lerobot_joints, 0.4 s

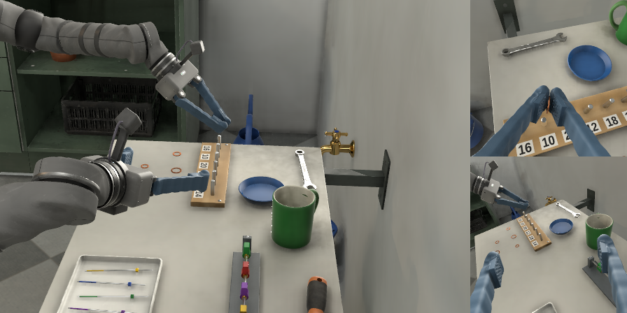R joints -30 57 40 113 -82 65 -69, 464 -428 227, 68 64 -36, 67 -74 -3, 124. L joints 57 15 -64 81 58 -60 -154, 698 -76 101, 57 -50 -65, -72 -68 -11, 0. Camera 222 -1310 763, 33 81 -49, 93 -37 2
{"right_j1.pos": -30.2, "right_j2.pos": 57.0, "right_j3.pos": 39.7, "right_j4.pos": 112.6, "right_j5.pos": -81.5, "right_j6.pos": 64.7, "right_j7.pos": -69.1, "right_grip.pos": 100, "left_j1.pos": 56.9, "left_j2.pos": 15.0, "left_j3.pos": -64.0, "left_j4.pos": 81.1, "left_j5.pos": 57.8, "left_j6.pos": -60.3, "left_j7.pos": -153.5, "left_grip.pos": 0}

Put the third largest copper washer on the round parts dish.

{"right_j1.pos": -30.1, "right_j2.pos": 57.0, "right_j3.pos": 39.7, "right_j4.pos": 112.6, "right_j5.pos": -81.5, "right_j6.pos": 64.8, "right_j7.pos": -69.1, "right_grip.pos": 100, "left_j1.pos": 60.0, "left_j2.pos": 0.2, "left_j3.pos": -66.1, "left_j4.pos": 63.9, "left_j5.pos": 50.7, "left_j6.pos": -56.6, "left_j7.pos": -154.0, "left_grip.pos": 0}
